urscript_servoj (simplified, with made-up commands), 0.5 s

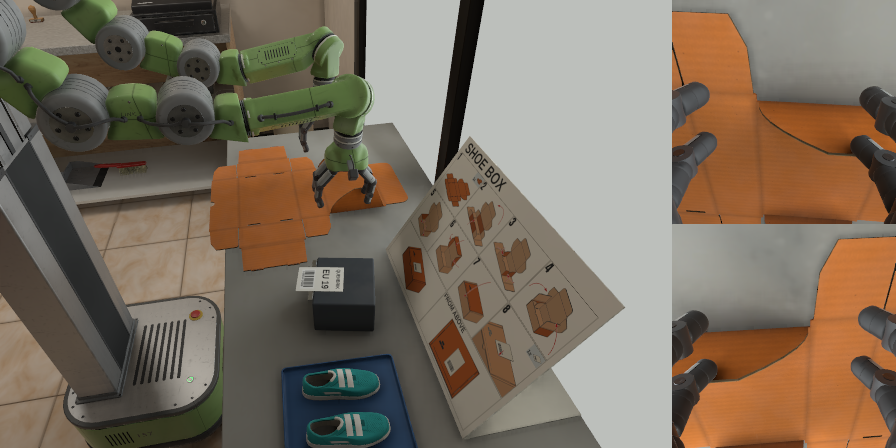R joints -5 32 39 23 146 119 -35, 632 -120 67, -6 11 -99, -100 0 6, 93, tips 18 -55 146, 18 55 147, -18 55 147, -18 -56 147. L joints -4 34 24 42 140 129 -40, 630 131 69, -5 -11 -99, 100 2 -5, 94, tips 18 55 146, 18 -55 147, -18 -55 147, -18 56 147. Torso joints 711. Base. Camera 483 -938 658, 12 77 -63, 98 -18 -2
right: servoj([-0.0895, 0.5612, 0.6783, 0.3984, 2.5477, 2.0785, -0.6064])
right: rq_move(66)
right: set_thumb([0.018, -0.055, 0.146])
right: set_index([0.018, 0.055, 0.147])
right: set_middle([-0.018, 0.055, 0.147])
right: set_ring([-0.018, -0.056, 0.147])
left: servoj([-0.0699, 0.5895, 0.4275, 0.7394, 2.4447, 2.2564, -0.6998])
left: rq_move(66)
left: set_thumb([0.018, 0.055, 0.146])
left: set_index([0.018, -0.055, 0.147])
left: set_middle([-0.018, -0.055, 0.147])
left: set_ring([-0.018, 0.056, 0.147])
set_torso([0.711])
set_base([0.000, 0.000, 0.0000])

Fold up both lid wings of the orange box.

right: servoj([-0.1919, 0.6433, 0.5550, 0.3277, 2.6061, 1.9089, -0.4327])
right: set_ring([-0.018, -0.054, 0.147])
left: servoj([-0.1704, 0.6716, 0.3265, 0.6317, 2.5305, 2.0673, -0.5073])
left: rq_move(65)
left: set_ring([-0.018, 0.055, 0.146])
set_torso([0.707])
set_base([0.000, 0.000, 0.0002])
